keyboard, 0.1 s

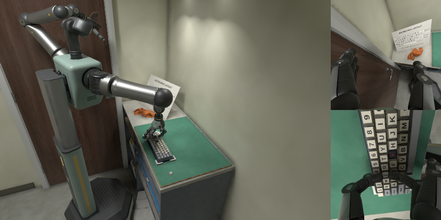R -41 824 1092, -5 100 -3, -93 -6 -36, 9, tips 0 -15 129, 23 93 137, 0 12 131, -23 93 137. L -467 197 1484, 45 64 62, 47 41 -78, 126, tips 0 76 145, 23 -74 147, 0 -74 147, -23 -74 147. Base. Camera 871, 1 48 88, 100 -2 0

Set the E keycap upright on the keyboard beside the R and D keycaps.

R> z4
